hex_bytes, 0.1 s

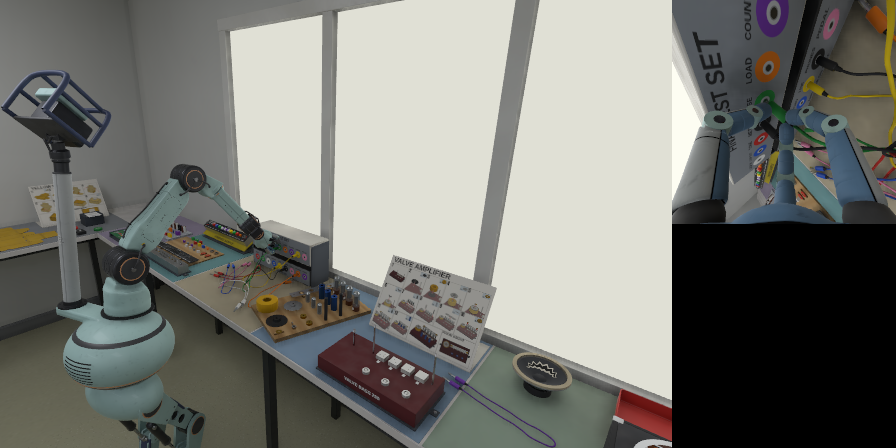R -303 697 1721, 30 71 64, -71 61 -34, 15, tips 0 -25 147, 10 5 144, -7 8 143. Base. Camera 857, 1 31 95, 100 -2 0

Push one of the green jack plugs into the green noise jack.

7FA7CF81B800800800FE0800800800800800800800800800800800800
